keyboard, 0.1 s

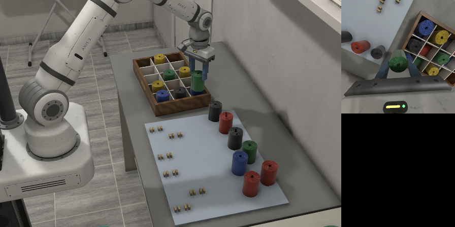R 95 855 1380, 0 100 -1, -74 1 68, 49. Base. Camera 1804, -1 60 80, 100 1 0

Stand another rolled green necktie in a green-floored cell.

> a5 f2 w23 x3
